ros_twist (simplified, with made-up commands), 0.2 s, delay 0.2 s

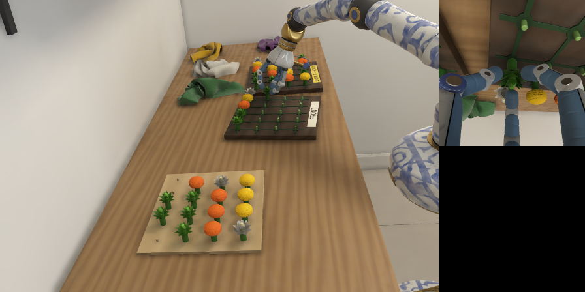R 519 -537 67, 44 2 -90, 39 90 21, 28, tips 0 -22 146, 19 11 147, -19 11 146. Base. Camera 469 1045 663, 14 -88 -45, -99 -10 -11

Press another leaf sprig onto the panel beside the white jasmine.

twist: {linear: {x: -0.002, y: 0.001, z: 0.012}, angular: {x: 0.00, y: 0.00, z: 0.00}}
gripper: {position: 0.012}
thumb: {thumb_x: 0.000, thumb_y: 0.000, thumb_z: 0.000}
index: {index_x: -0.005, index_y: 0.006, index_z: -0.001}
middle: {middle_x: 0.000, middle_y: 0.000, middle_z: 0.000}
cmd_vel: {linear: {x: 0.000, y: 0.000}, angular: {z: 0.00}}
